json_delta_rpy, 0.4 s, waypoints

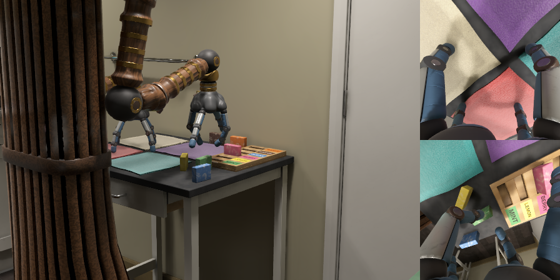R 383 -195 924, 1 0 -100, 33 -95 0, 44, tips 0 -32 179, 146 0 157, 0 32 179, -146 0 157. L 428 253 843, 0 0 -100, 0 -100 0, 195, tips 0 110 179, 110 0 179, 0 -110 179, -110 0 179. Base. Camera -1085 -1470 1327, 74 64 -20, 65 -76 0

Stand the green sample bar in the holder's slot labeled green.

{"right": {"position": {"x": -30.1, "y": -3.5, "z": -5.9}, "rotation": {"roll": -0.3, "pitch": 0.3, "yaw": -12.5}, "thumb": {"thumb_x": 0.0, "thumb_y": 0.1, "thumb_z": 0.0}, "index": {"index_x": -0.6, "index_y": 0.0, "index_z": 0.6}, "middle": {"middle_x": 0.0, "middle_y": -0.4, "middle_z": 0.3}, "ring": {"ring_x": 0.6, "ring_y": 0.0, "ring_z": 0.6}}, "left": {"position": {"x": 0.0, "y": 0.4, "z": -0.4}, "rotation": {"roll": 0.0, "pitch": -0.1, "yaw": 0.0}}}
